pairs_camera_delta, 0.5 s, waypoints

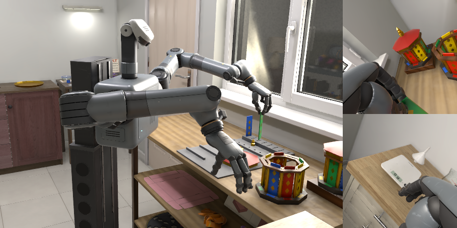R 166 182 995, -2 96 27, 66 21 -72, 96, tips 17 -13 122, 29 106 123, 6 107 125, -18 107 121. L 411 -11 1600, 6 97 22, -85 -6 53, 0, tips 17 -40 123, 24 -55 124, 6 -54 124, -14 -43 56. Base. Camera 665, 2 -96 -27

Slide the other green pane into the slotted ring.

R: position x=+0 y=+0 z=+0 | L: position x=-26 y=+15 z=-202 rotation rx=-0.3 ry=-20.4 rz=-4.9 thumb thumb_x=+5 thumb_y=-28 thumb_z=-13 index index_x=-1 index_y=+15 index_z=-7 middle middle_x=+0 middle_y=+13 middle_z=-7 ring ring_x=+0 ring_y=+0 ring_z=+0 | base forward=+0 left=+0 turn_left=+0.0
